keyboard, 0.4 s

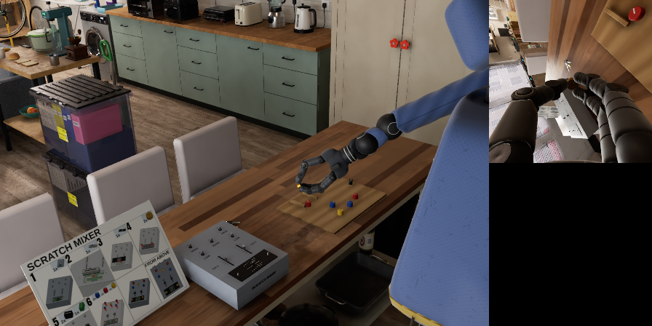R 164 916 1653, -81 58 7, 55 81 -20, 8, tips 0 -16 176, 15 14 178, -15 15 179. Base. Camera 1087, -2 45 89, 100 5 0

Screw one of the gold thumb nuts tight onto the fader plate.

> a44 s96 i17 q22 l6 x8
